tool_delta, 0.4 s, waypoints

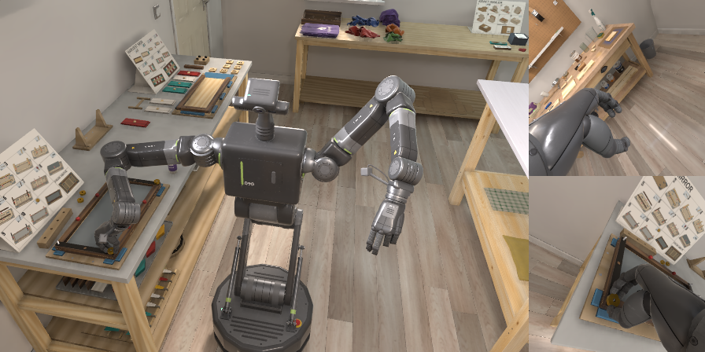R -526 1061 926, 1 100 -1, -94 2 35, 16, tips 15 31 124, 23 63 125, 5 61 125, -10 43 56, -22 42 51. L 334 848 775, 0 100 0, 48 0 88, 46, tips 15 -16 124, 24 -77 125, 6 -77 125, -10 -40 66, -22 -39 60. Base. Camera 1119, 1 62 79, 100 -1 0

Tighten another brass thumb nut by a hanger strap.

R500501499499500521485t502517495i499491497m500493497r500500500l501500500 L500500500500500500501t500500500i500501500m500500500r500500500l500500499 B500500500
